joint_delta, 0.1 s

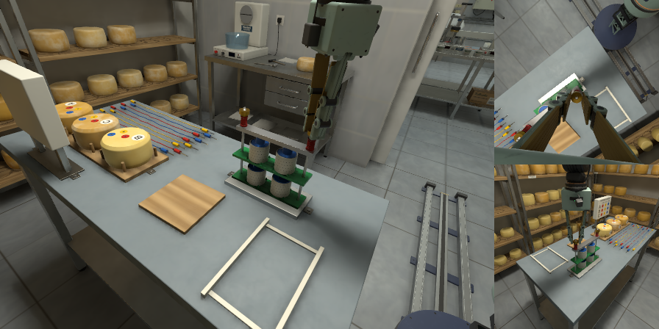R joints -16 27 111 0 42 151, 690 187 254, 0 0 -100, -71 70 0, 28. Torso joints 164. Base. Camera 529 717 496, 45 -70 -56, -82 -57 6

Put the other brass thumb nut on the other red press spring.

R500500502500498649510 B500500500
